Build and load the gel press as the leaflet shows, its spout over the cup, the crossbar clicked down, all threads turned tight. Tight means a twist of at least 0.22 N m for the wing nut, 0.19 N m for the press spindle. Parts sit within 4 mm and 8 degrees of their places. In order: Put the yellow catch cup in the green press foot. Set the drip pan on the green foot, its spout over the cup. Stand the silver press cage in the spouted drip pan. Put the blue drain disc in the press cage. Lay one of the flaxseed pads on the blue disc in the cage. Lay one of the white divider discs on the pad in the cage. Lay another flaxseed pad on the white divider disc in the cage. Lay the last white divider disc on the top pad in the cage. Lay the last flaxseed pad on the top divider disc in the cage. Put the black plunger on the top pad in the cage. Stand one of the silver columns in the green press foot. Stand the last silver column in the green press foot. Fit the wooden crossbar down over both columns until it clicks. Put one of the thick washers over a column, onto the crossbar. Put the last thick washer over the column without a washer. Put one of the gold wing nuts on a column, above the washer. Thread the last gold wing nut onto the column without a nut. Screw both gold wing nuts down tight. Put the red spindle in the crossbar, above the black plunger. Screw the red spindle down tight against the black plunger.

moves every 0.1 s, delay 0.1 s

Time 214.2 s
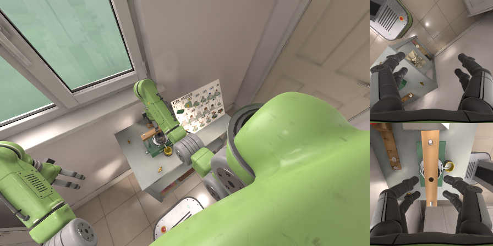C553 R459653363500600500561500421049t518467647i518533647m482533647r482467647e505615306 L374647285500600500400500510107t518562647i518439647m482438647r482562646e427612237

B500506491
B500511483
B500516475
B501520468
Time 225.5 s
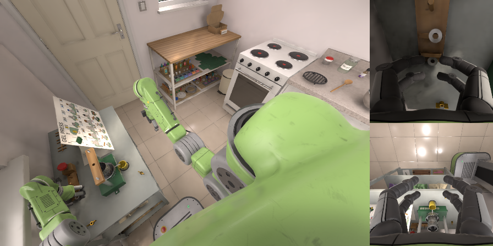C553 R459651363500600500561500421049t518467647i518533647m482533647r482467647e505614307 L351706275496600497581505559030t518523632i518477631m482477630r482523631e416622237

Lt500500499
hold
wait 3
L504500497
L506501495
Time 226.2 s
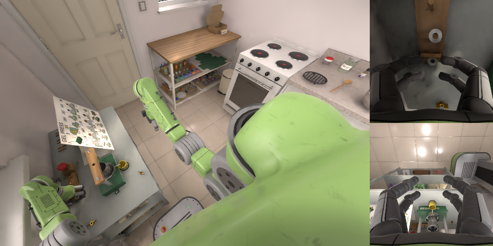C553 R459651363500600500561500421049t518467647i518533647m482533647r482467647e505614306 L352706274496600497581505559031t518524631i518476631m482476630r482523631e417622236

L506503495
L505504496
L503504498
L501504499
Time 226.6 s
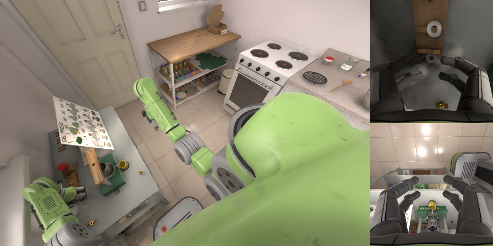C553 R459651363500600500561500421049t518467647i518533647m482533647r482467647e505614307 L353708273496600497581505559031t518524631i518476631m482476630r482523631e418623235

hold
L501501499
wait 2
Lt500495500i500505500m500505500r500495500
L501500500
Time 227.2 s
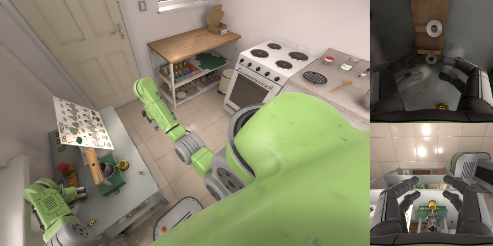C553 R459651363500600500561500421049t518467647i518533647m482533647r482467647e505614307 L353708273496600497581505559031t518523630i518476631m482476630r482523631e418624235

Li500505500m500505500r500495500
Lt500498500i500505500m500505500r500495500
Lt500498500i500505500m500505500r500495500
Lt500498500i500505500m500505500r500495500
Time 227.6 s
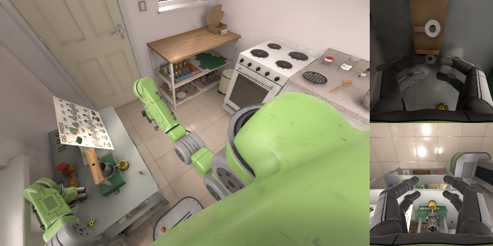C553 R459651363500600500561500421049t518467647i518533647m482533647r482467647e505614307 L353709273496600497581505559019t518518630i518483631m482483631r482516631e418624235

Lt500497501i500505500m500505500r500495500
L501499499t500501501i500500499m500505500r500495500
Li500500499m500505500r500495500
Li500500499m500505500r500495500
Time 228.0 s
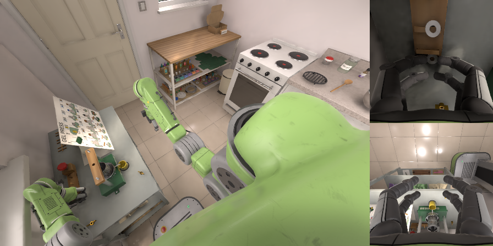C553 R459651363500600500561500421049t518467647i518533647m482533647r482467647e505614307 L353708273496600497581505559017t518518631i518485631m482488631r482511631e418624235

Lm500505500r500495500
Lt500501500m500505500r500495500
L501499499t500497500i500502500m500501499r500499499
L501495499t500494499i500506498m500505497r500495497
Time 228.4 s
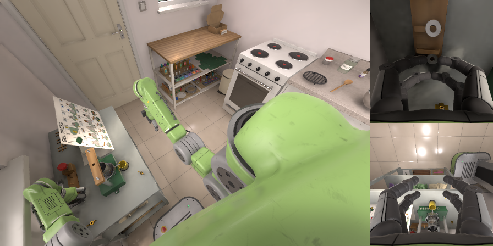C553 R459651363500600500561500421049t518467647i518533647m482533647r482467647e505614307 L353708273496600497581505559017t518518630i518485630m482493631r482506631e418624235

L501491500t500494498r500495496
L501486500i500508497
L502481501
L505469507t500495498
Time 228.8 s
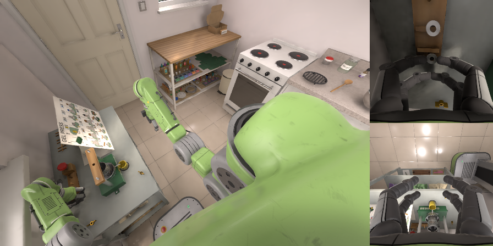C553 R459651363500600500561500421049t518467647i518533647m482533647r482467647e505614307 L353705273496600497581505559016t518516631i518485631m482494630r482506630e420623235

L507457515
L510450521
L513449524
L514449526500501500500
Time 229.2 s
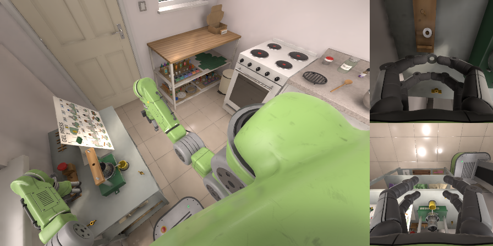C553 R459651363500600500561500421049t518467647i518533647m482533647r482467647e505614307 L357685281495600497581506559015t518516632i518485632m482494630r482506630e422618237

L515451528
L516455532
L518459536
L521464541
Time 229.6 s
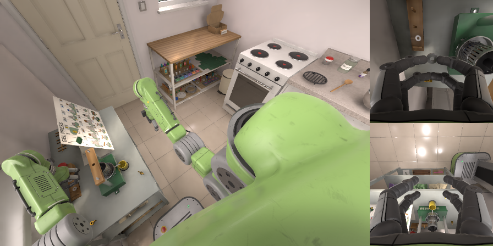C553 R459651363500600500561500421049t518467647i518533647m482533647r482467647e505614307 L362669292495600497581506558015t518516632i518485632m482494630r482506630e422610243

L522469544
L523475546
L523482545
L520491538
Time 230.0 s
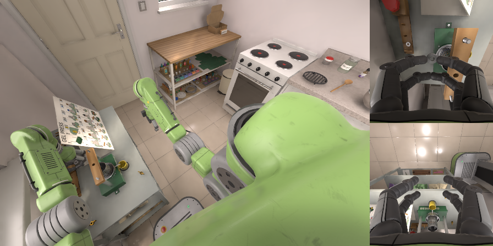C553 R459651363500600500561500421049t518467647i518533647m482533647r482467647e505614306 L372656313495600496581506558015t518516632i518485632m482494630r482506630e422603254

L515500529
L509502516
hold
hold
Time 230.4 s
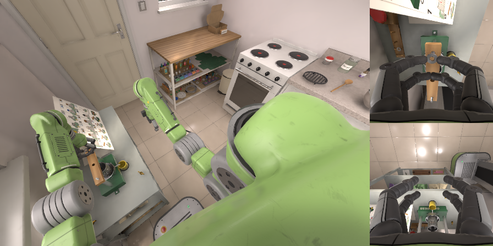C553 R459651363500600500561500421049t518467647i518533647m482533647r482467647e505614306 L376656321495600496581506558015t518516632i518485632m482494630r482506630e422601259

L500500498
hold
L500500499
L499502499
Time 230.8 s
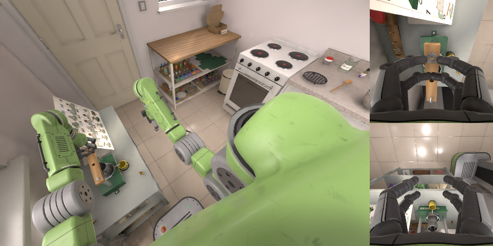C553 R459651363500600500561500421049t518467647i518533647m482533647r482467647e505614306 L376657321496600497581505558015t518516632i518485632m482494630r482506630e422602259

L499505498
L500506498
L501505498
L501504499
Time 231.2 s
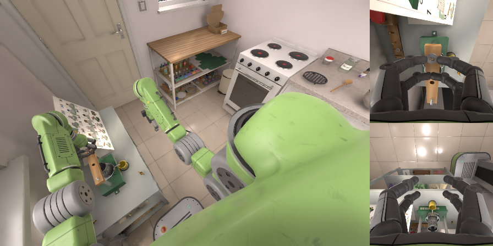C553 R459651363500600500561500421049t518467647i518533647m482533647r482467647e505614306 L375659321496600497581506558015t518516631i518485632m482494630r482506630e422603259

L501504499500501500500
L500502499
hold
hold
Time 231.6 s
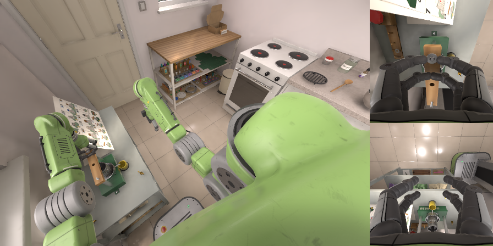C553 R459651363500600500561500421049t518467647i518533647m482533647r482467647e505614306 L375660321496600497582505557015t518516632i518485632m482494630r482506630e422603259

hold
hold
hold
L501500498
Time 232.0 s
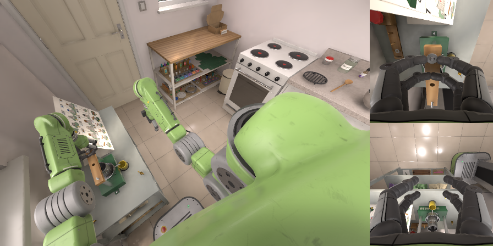C553 R459651363500600500561500421049t518467647i518533647m482533647r482467647e505614306 L375660321495600497582506557015t518516632i518485632m482494630r482506630e422603259

hold
hold
hold
L500502499t500497498i500504498m500502499r500498499
